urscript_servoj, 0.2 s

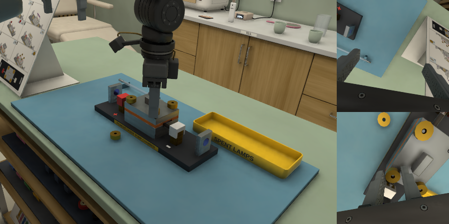R joints 114 28 -126 98 -63 18 -142, 552 -258 950, 0 0 -100, 88 48 0, 29. L joints 121 -7 -128 54 -75 49 147, 626 70 1098, 0 0 -100, 0 100 0, 110. Torso joints 713. Camera 50 -554 1258, 78 40 -48, 49 -87 7
servoj([1.9880, 0.4927, -2.1973, 1.7065, -1.1067, 0.3065, -2.4764]) # right
rq_move(189) # right
servoj([2.1083, -0.1209, -2.2321, 0.9417, -1.3144, 0.8476, 2.5607]) # left
rq_move(0) # left
set_torso([0.713])

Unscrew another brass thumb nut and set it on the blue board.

servoj([1.9549, 0.5126, -2.1330, 1.6992, -1.1653, 0.2829, -1.9198]) # right
rq_move(165) # right
servoj([2.1070, -0.1182, -2.2285, 0.9459, -1.3136, 0.8427, 2.5634]) # left
set_torso([0.714])
